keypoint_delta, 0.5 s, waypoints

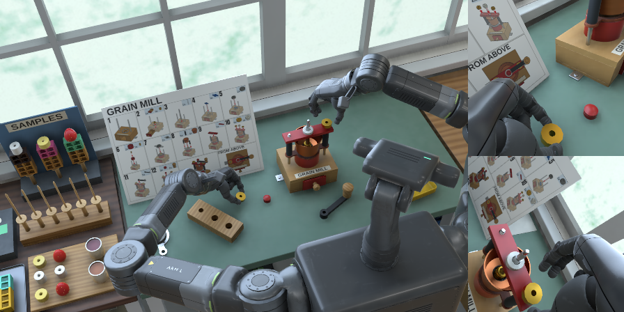R 176 1161 1097, 0 100 0, -80 0 60, 46, tips 15 17 125, 23 78 125, 6 78 125, -10 40 65, -21 39 59. L -75 1355 984, 51 85 -14, -27 0 -96, 13, tips 15 -26 124, 15 -64 125, 7 -45 63, -10 -42 56, -22 -42 51. Base. Camera 1387, -5 77 64, 100 7 0

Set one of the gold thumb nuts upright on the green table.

R501500500496500502503500497t500500500i500500500m500501500r500500500l500499499 L476522506552460501544460475t501487497i503513496m500500500r500501501l501501501 B500500500
